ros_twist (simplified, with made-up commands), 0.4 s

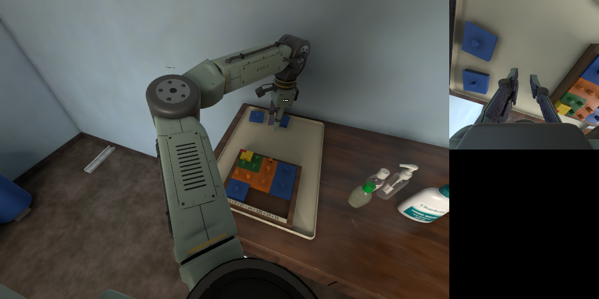R 804 40 79, -2 0 -100, -92 -38 1, 23. Base. Camera 231 27 517, 65 23 -73, 34 -94 0

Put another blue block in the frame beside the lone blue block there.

twist: {linear: {x: 0.213, y: -0.042, z: -0.004}, angular: {x: 0.00, y: 0.00, z: 0.00}}
gripper: {position: 0.023}
cmd_vel: {linear: {x: 0.000, y: 0.000}, angular: {z: 0.000}}
